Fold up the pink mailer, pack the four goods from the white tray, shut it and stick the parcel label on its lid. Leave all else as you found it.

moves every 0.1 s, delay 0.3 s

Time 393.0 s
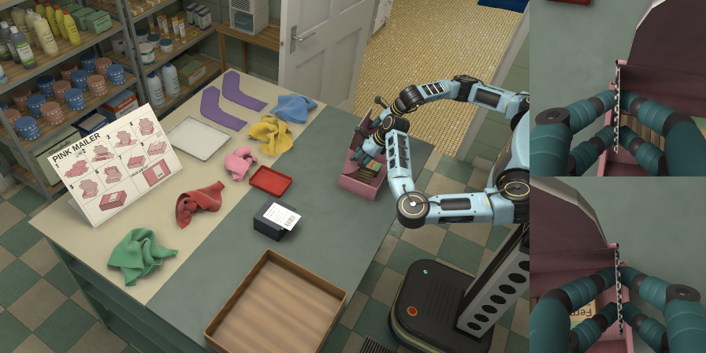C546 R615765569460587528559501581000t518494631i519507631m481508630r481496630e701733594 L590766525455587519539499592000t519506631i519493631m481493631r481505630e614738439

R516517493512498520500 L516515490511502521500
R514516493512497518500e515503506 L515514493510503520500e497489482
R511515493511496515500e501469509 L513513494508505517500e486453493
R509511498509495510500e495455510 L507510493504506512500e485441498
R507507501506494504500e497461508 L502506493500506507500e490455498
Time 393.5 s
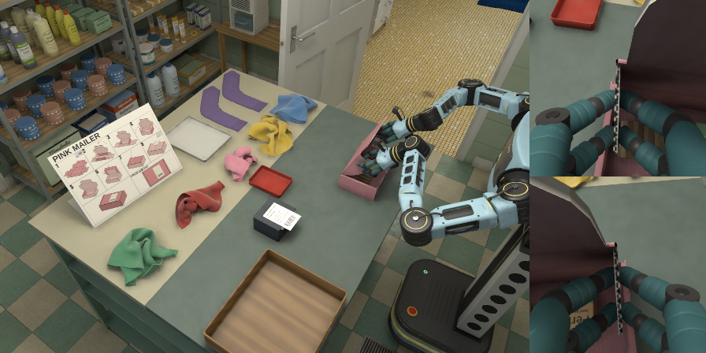C546 R621771565437566540557505582000t518494631i519506631m481508630r481496630e711739597 L596771521432566533540496592000t519506631i519493631m481493631r481505630e616743429

R504503503503495500500 L500502495498505503500t500476484
L500500497
hold
hold
Rt500522487i500469478m500469478r500529479
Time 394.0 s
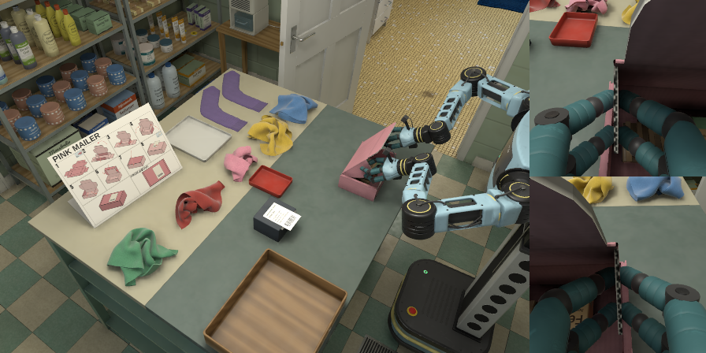C546 R624774565427554542551502586000t518494630i519507631m481508630r481496630e710727600 L598774520426554540547499588000t519505631i519493631m481493631r481505630e612727428

Rt500510496i500486493m500485493r500513493
Rt500499500i500501500m500501500r500499500
Rt500497500i500503500m500503500r500497500
Rt500496500i500505500m500504500r500496500
Rt500487500i500514500m500513500r500485500
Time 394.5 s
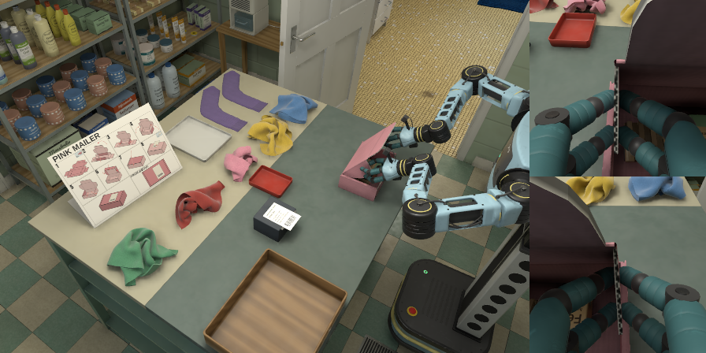C546 R624773565427554542550501586000t518493631i519507631m481510631r481495630e710726600 L598774519427554540548500588000t519505631i519493631m481493631r481505630e612727428

Rt500486499i500512500
Rt500491500i500508500m500506500
Rt500498500r500496500
hold
R502499499
